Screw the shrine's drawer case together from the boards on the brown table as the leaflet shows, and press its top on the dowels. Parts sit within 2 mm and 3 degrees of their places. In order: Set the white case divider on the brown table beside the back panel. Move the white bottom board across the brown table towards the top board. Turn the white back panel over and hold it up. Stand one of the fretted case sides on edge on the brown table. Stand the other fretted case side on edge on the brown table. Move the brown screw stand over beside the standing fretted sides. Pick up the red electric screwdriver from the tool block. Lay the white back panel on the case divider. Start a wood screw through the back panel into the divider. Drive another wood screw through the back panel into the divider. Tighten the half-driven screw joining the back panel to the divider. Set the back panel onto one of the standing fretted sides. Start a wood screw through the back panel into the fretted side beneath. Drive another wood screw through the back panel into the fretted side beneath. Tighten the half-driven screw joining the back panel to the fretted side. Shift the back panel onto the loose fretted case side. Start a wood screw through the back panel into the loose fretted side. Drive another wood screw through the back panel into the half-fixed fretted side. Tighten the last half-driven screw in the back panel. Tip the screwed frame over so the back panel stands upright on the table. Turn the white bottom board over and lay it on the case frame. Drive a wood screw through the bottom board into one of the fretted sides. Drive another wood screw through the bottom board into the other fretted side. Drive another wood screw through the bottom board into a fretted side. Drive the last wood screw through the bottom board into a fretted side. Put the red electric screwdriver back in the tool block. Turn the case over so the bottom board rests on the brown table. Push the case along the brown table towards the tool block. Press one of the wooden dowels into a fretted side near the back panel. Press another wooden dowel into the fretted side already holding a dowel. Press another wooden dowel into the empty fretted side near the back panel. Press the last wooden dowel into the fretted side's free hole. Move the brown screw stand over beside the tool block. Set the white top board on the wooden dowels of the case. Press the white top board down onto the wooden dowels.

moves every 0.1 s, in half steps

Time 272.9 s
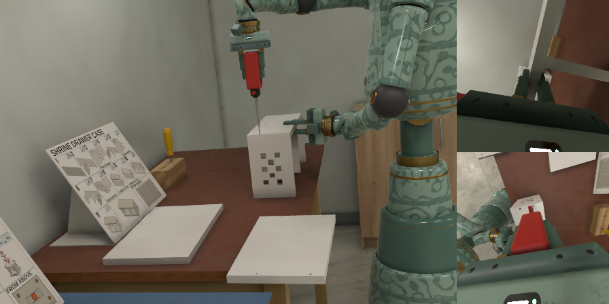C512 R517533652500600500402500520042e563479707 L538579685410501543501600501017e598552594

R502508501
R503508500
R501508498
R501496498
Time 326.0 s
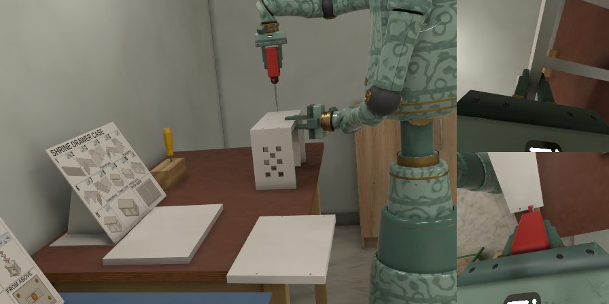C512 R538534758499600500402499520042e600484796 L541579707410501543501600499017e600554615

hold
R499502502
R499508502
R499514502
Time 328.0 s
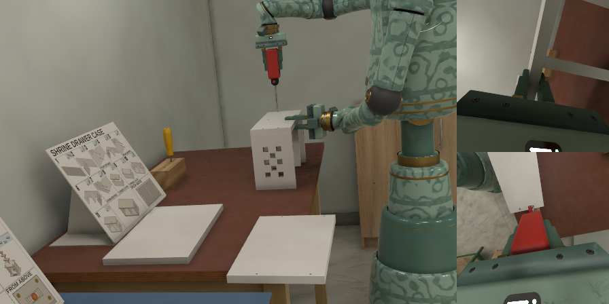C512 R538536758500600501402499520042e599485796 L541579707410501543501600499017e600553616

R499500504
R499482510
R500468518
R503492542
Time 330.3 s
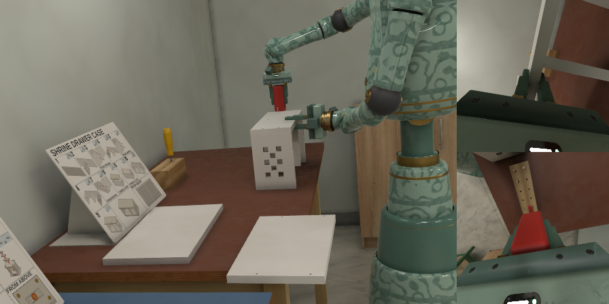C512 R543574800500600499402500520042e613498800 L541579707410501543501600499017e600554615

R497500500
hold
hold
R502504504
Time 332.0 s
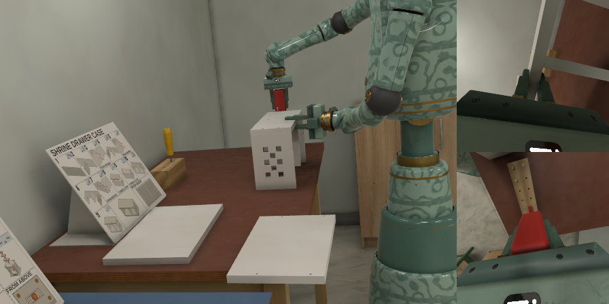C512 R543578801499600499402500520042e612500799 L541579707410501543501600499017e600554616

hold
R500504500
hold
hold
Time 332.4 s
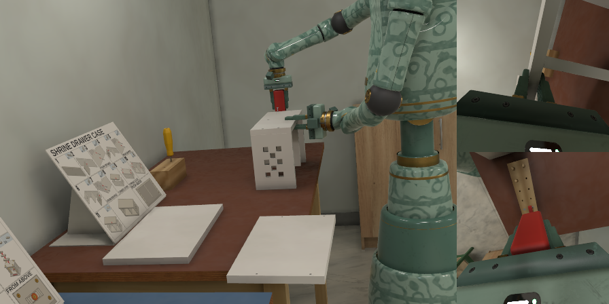C512 R544578801499600499402500520042e612500799 L541579707410501543501600499017e600554616

hold
hold
R499492502
R499478502
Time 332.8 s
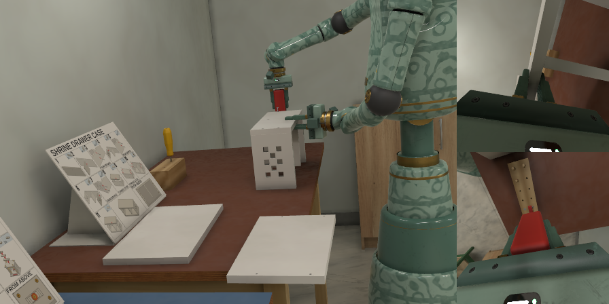C512 R544577801500600499402500520042e612500799 L541579707410501543501600499017e600554616

R499450502
R497428500
R498412496
R499404489
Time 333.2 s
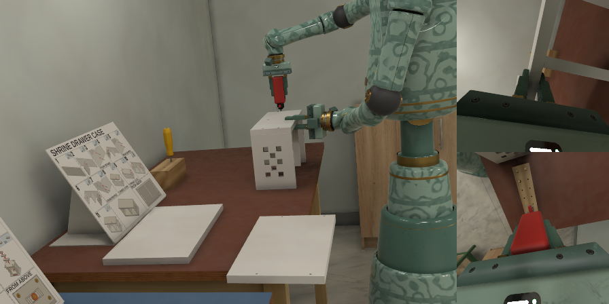C512 R544565800500600500402500520042e615495801 L541579707410501543501600499017e600554616

R500394479
R502388470
R501384464
R501388462
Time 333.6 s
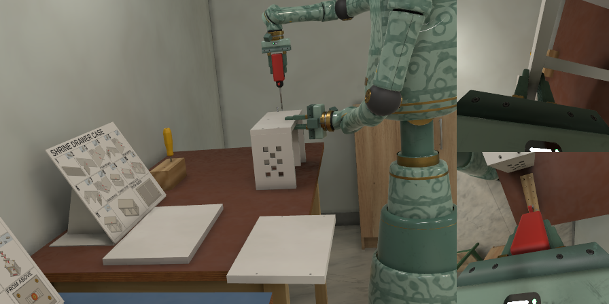C512 R545539793499600500402499520042e617487803 L541579707410501543501600499017e600554616

R504406449
R507428433
R511458410
R512482393
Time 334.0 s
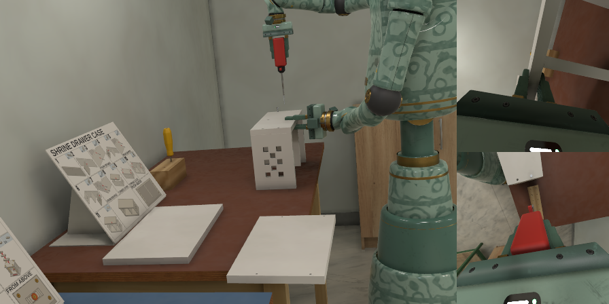C512 R547526777499600500402499520042e615483803 L541579707410501543501600499017e600554616

R513494385
R511496394
R509498418
R506498447
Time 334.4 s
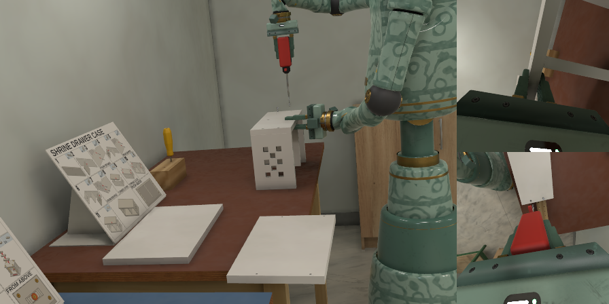C512 R550526758500600500402500520042e608482801 L541579707410501543501600499017e600554616

R504498474
R501500493
hold
hold
hold
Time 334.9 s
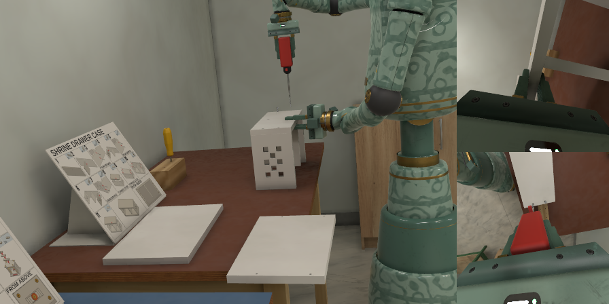C512 R550526756500600500402500520042e607482800 L541579707410501543501600499017e600554616

R499502502
R497508503
R497510503
R499510502
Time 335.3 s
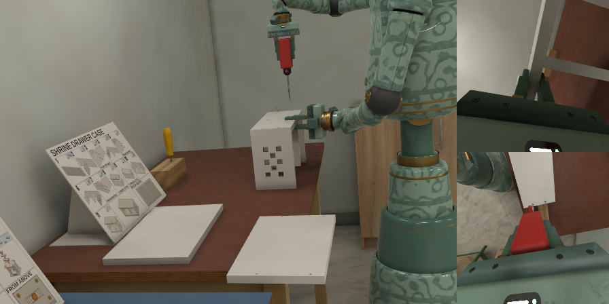C512 R550528756500600500402500520042e607483800 L541579707410501543501600499017e600554616

R499510502
R499510502
R499510502
R499510502
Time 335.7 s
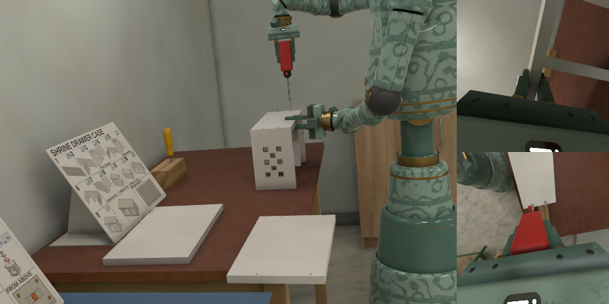C512 R550530756500600500402500520042e607484800 L541579707410501543501600499017e600554616

R499510502
R499510502500502500500
R499510502
R499510502
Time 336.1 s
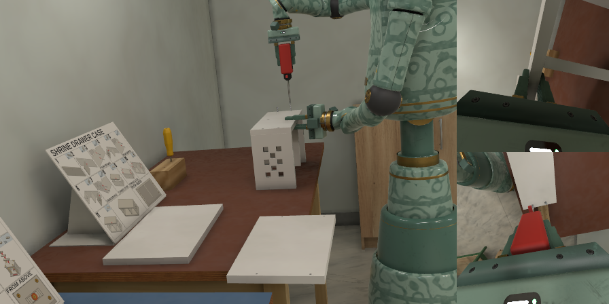C512 R550532756500600500402500520042e607485800 L541579707410501543501600499017e600554616

R499508502
R499508502
R500510500
R500510500
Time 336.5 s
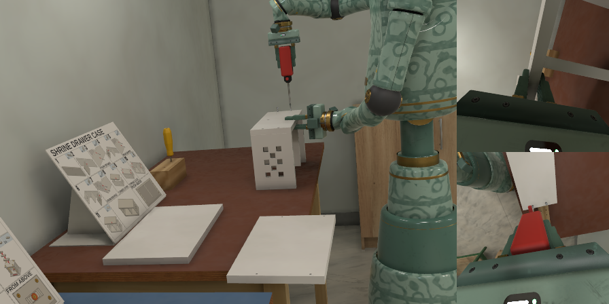C512 R550534756500600500402500520042e607486800 L541579707410501543501600499017e600554616

R499498502
hold
hold
hold
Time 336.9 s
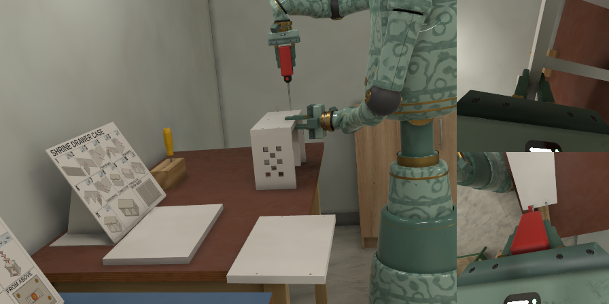C512 R550534756500600500402500520042e607486800 L541579707410501543501600499017e600554616

hold
hold
R499500502
R499506502
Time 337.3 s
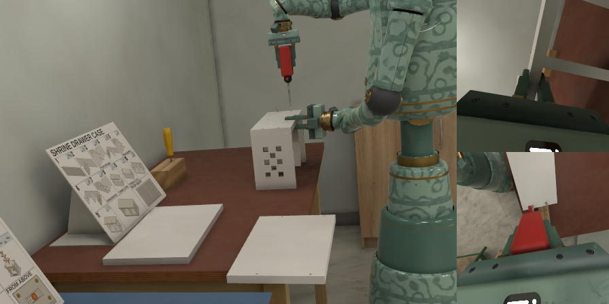C512 R550534756500600500402500520042e607486800 L541579707410501543501600499017e600554616

R499512504
R500518506
R499524507
R501528508
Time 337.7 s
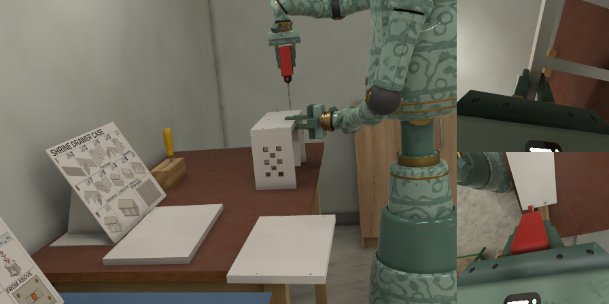C512 R550535756499600500402499520042e608486800 L541579707410501543501600499017e600553616

L501524498
R502530507
hold
R499530507
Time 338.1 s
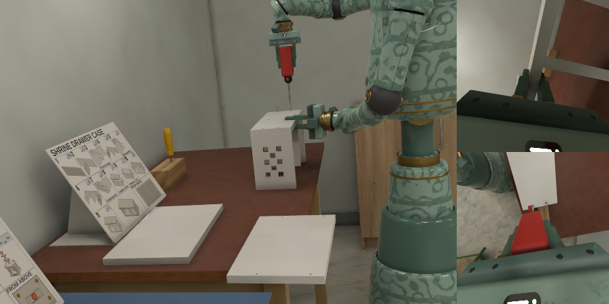C512 R551535756499600499402499520042e608486800 L541579707410501543501600499017e600553616

R498530506
hold
hold
R499530507
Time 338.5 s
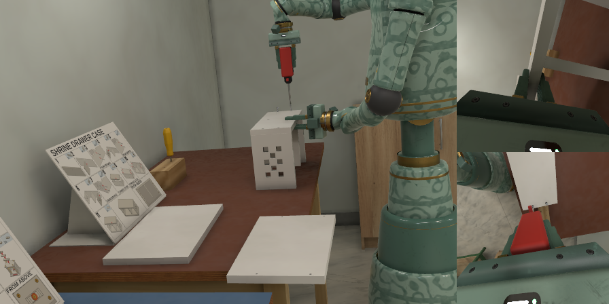C512 R550535756500600499402500520042e608486800 L541579707410501543501600499017e600553616

R499530507
hold
R499530507
hold
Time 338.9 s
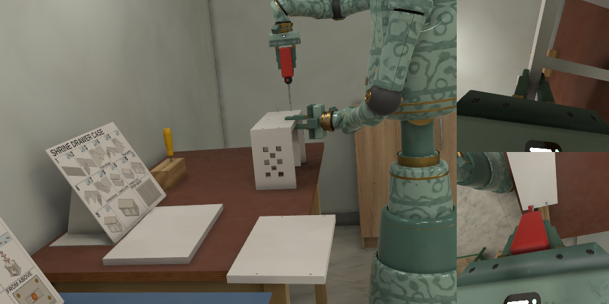C512 R551536756499600499402500519042e608487800 L541579707410501543501600499017e600553616

R498530506
R498530506
hold
R499530507
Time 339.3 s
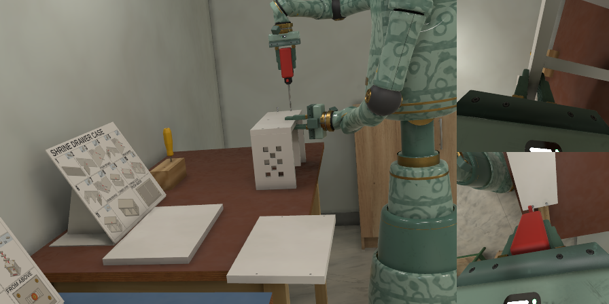C512 R550536756500600499402500519042e608487800 L541579707410501543501600499017e600553616

R499530507
R499530507
hold
R499530507
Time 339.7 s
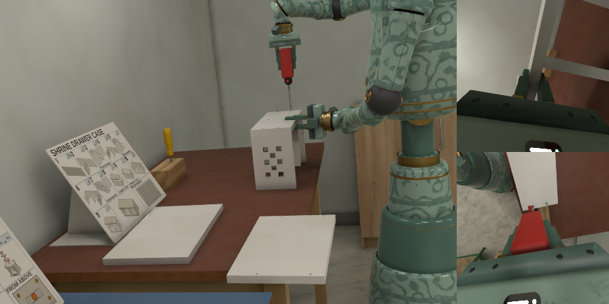C512 R550536756500600499402500519042e608487800 L541579707410501543501600499017e600553616

R499530507
hold
hold
hold
